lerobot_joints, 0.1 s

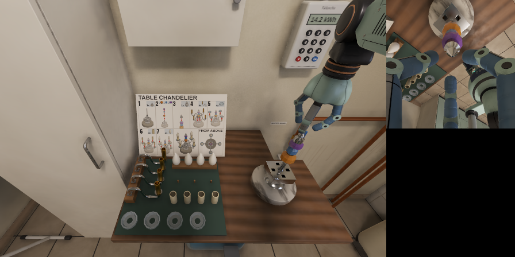R joints 17 4 82 3 85 148, 420 -116 336, 0 0 -100, -97 -26 0, 36, tips 0 -26 146, 23 12 147, -23 13 146. Torso joints 220. Base. Head 0 41. Camera 60 210 636, 75 0 -66, 0 -100 0
{"j1.pos": 16.8, "j2.pos": 3.7, "j3.pos": 81.5, "j4.pos": 2.9, "j5.pos": 85.3, "j6.pos": 148.2, "grip.pos": 25, "thumb_x.pos": 0.0, "thumb_y.pos": -26.0, "thumb_z.pos": 146.2, "index_x.pos": 22.9, "index_y.pos": 12.4, "index_z.pos": 146.7, "middle_x.pos": -22.7, "middle_y.pos": 13.1, "middle_z.pos": 146.3, "t1.pos": 219.7, "forward.pos": 0.0, "left.pos": 0.0, "turn_left.pos": 0.0, "pan.pos": 0.0, "tilt.pos": 41.0}

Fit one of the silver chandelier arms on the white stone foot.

{"j1.pos": 13.8, "j2.pos": 2.6, "j3.pos": 77.1, "j4.pos": 2.4, "j5.pos": 90.6, "j6.pos": 136.0, "grip.pos": 16, "thumb_x.pos": 0.0, "thumb_y.pos": -22.0, "thumb_z.pos": 145.2, "index_x.pos": 16.9, "index_y.pos": 9.9, "index_z.pos": 145.2, "middle_x.pos": -17.7, "middle_y.pos": 10.2, "middle_z.pos": 144.8, "t1.pos": 219.7, "forward.pos": -0.2, "left.pos": 0.2, "turn_left.pos": 0.0, "pan.pos": 0.0, "tilt.pos": 41.0}
